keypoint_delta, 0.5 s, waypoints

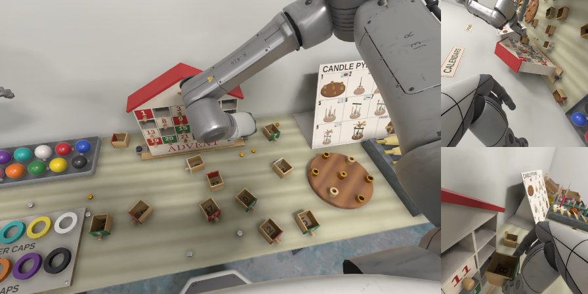R 43 508 446, -14 90 41, 94 0 33, 25, tips 14 22 134, 16 77 135, 7 49 68, -11 46 60. L -514 317 373, -19 78 60, -95 1 -32, 34, tips 13 -16 134, 16 -86 135, 7 -47 80, -11 -43 71. Base. Camera 659, 0 80 60, 100 0 0

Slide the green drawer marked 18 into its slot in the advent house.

R494506493519488533492487517t500514497i502487498m500499501r500499501 L500500500496500498504500501t500500500i500499500m500500500r500500500 B500500500
